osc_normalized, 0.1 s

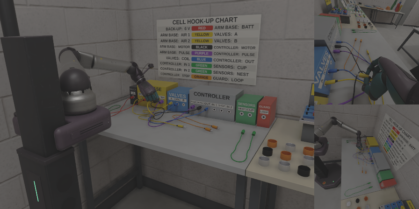R 610 9 97, 40 -16 -90, -52 -85 -8, 1, tips 17 35 106, 19 56 108, 6 45 62, -11 43 56, -22 41 51. Base. Camera -541 -783 509, 79 54 -29, 56 -83 -4

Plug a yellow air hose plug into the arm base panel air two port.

[0.048, 0.134, -0.035, 0.012, 0.004, 0.136, 1.00, 0.000, 0.000, 0.000, 0.000, 0.000, 0.000, 0.000, 0.000, 0.000, 0.000, 0.000, 0.000, 0.000, 0.000, 0.000, 0.000, 0.000, 0.000]
